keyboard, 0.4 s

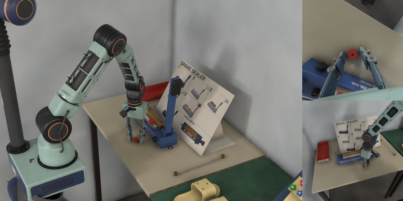R -69 1157 1689, 1 100 0, -94 0 35, 44. Camera 1979, 0 50 87, 100 0 0

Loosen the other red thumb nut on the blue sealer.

> d1 r31 e11
